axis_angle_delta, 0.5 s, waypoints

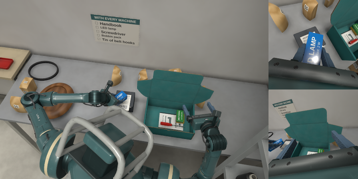R 445 -279 1144, 87 41 -27, 43 -90 1, 110. L 476 135 969, 59 -31 -74, -47 -88 0, 45. Base. Camera -124 -139 1964, 56 17 -81, 30 -95 2

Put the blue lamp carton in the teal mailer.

right position: 0.0 0.0 0.0
left position: 1.5 -18.6 0.4; rotation: 0.00 0.01 -1.00 32.6; gripper: 4.4
